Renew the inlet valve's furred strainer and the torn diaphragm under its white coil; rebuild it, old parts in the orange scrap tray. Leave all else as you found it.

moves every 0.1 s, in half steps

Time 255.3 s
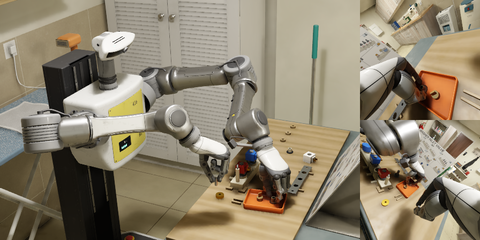C525 R514706588504600500600496497000t517539634i518558635m507548568r489546560e401652567 L557731599503600496448505585012t515469634i516429635m507452578r489457571e543671713

R524496551 L500474504
R533496566 L502456510m500500502
R538498577499502498500e565480513 L505444522500498500500m500501501
R538498577 L516444547500492500500e505464537
R532498569 L526452574500488500500e513462560
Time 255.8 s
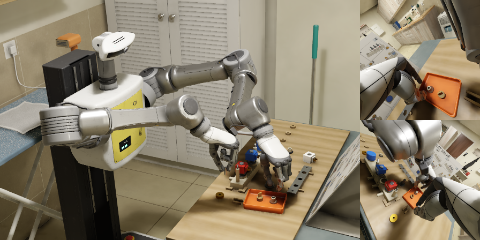C525 R523706604504600500600496496000t517539634i518558635m507548568r489546560e414648570 L559721603503600496446505584012t515469634i516429635m507453580r489457571e544665717

R524498551 L531466591500486500500
R514498533 L535478594501484502500
R505498517 L535488596501482502500
L535494596501482502500e515490579
L534498598502482499500e510490578
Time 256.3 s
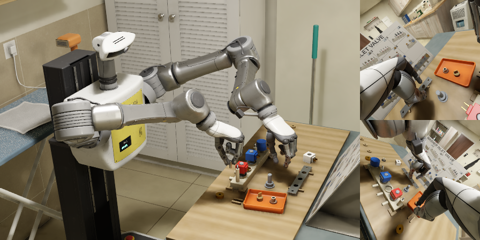C525 R527706612504600500600496496000t517539634i518558635m507548568r489546560e420647571 L567716627503600495435506575012t515469634i516429635m507453580r489457571e549660739

L534502598502482499500e509496575
L534506598503484501500e507502576
L536508598501484502500e505502576
L536510598501482502500
L536510598500482500500
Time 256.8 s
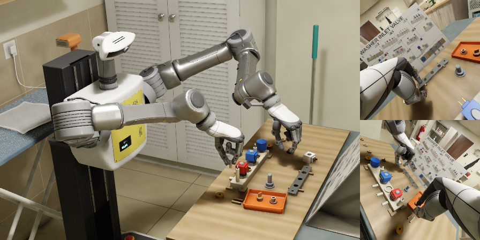C525 R527706612504600500600496496000t517539634i518558635m507548568r489546560e420646571 L577718651504600496424506564012t515469634i516429635m507453580r489457571e550659760

L535512596502482499500
L533514595503484501500e493508569
L530516589503486501500e489506566
L529516581500490500500e489508559
L522514560500494500500
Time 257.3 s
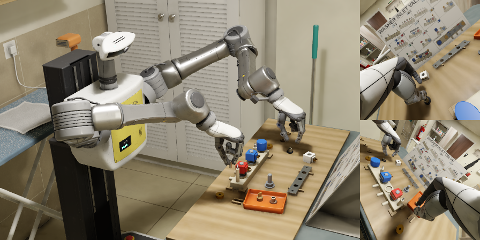C525 R527706612504600500600496496000t517539634i518558635m507548568r489546560e420647571 L585721673504600497416505554012t515469634i516429635m507453580r489457571e548661779

Rt501511496i501490496 L514508542
L504504520
L501500508
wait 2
R498498501
hold
R497498499 L497498499
